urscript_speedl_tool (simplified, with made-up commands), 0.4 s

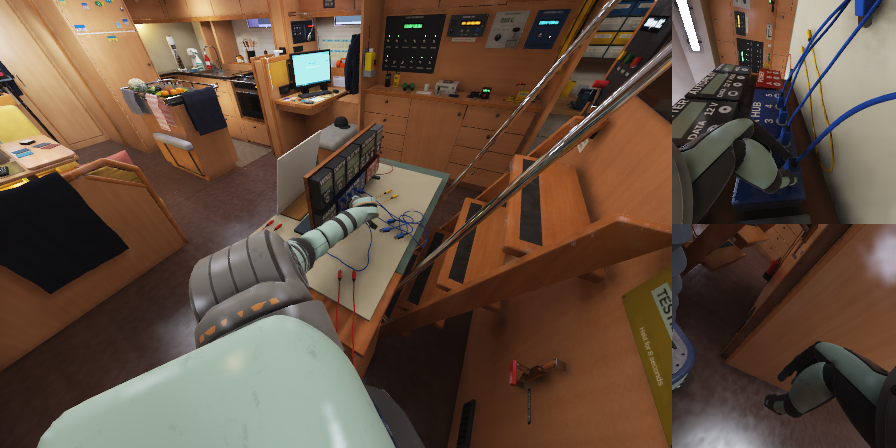R 267 879 -324, 0 100 0, 79 0 61, 13, tips 13 22 105, 13 57 105, 6 37 62. L 27 581 714, -53 77 35, -29 22 -93, 4, tips 6 -24 104, 14 -44 104, 5 -38 53. Base. Head 62 42. Camera 1488, -2 68 73, 100 3 0

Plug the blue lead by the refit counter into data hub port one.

right: speedl(in_tool([-0.001, 0.001, 0.001, 0.00, 0.00, 0.00]), a=5)
right: rq_move(215)
right: set_thumb([0.000, 0.000, 0.000])
right: set_index([0.000, 0.000, 0.000])
right: set_middle([0.000, 0.000, 0.000])
left: speedl(in_tool([-0.008, -0.002, 0.007, 0.00, 0.00, 0.00]), a=5)
left: rq_move(255)
left: set_thumb([0.000, 0.000, 0.000])
left: set_index([0.000, 0.000, 0.000])
left: set_middle([0.000, 0.000, 0.000])
set_base([0.000, 0.000, 0.000])
set_head([0.00, 0.00])
